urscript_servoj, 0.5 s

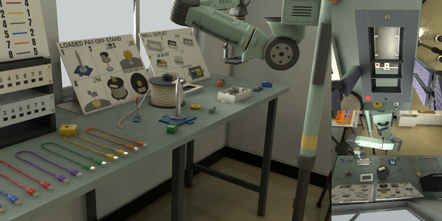R joints -8 109 75 119 66 93 -8, 449 -328 189, 0 0 -100, -96 28 0, 83. Torso joints 618. Base. Camera 94 1282 464, 37 -88 -31, -92 -39 1
servoj([-0.1382, 1.8994, 1.3131, 2.0730, 1.1603, 1.6252, -0.1399])
rq_move(79)
set_torso([0.618])
set_base([0.000, 0.000, 0.0000])

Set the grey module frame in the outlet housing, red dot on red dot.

servoj([-0.1295, 1.8079, 1.4948, 2.1590, 1.3337, 1.4995, -0.1801])
rq_move(102)
